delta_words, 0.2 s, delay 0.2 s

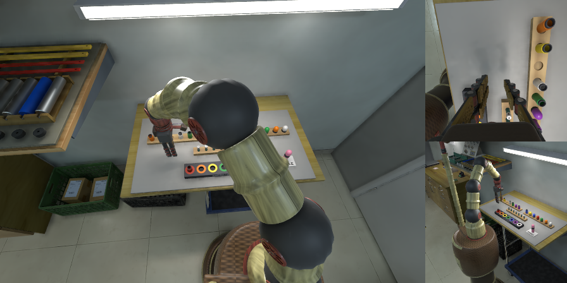R -190 747 447, 1 100 -1, -9 1 100, 35. Camera 859, 0 83 55, 100 0 0

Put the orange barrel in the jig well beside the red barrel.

R left 78 down 10 away 64 tipaway 0
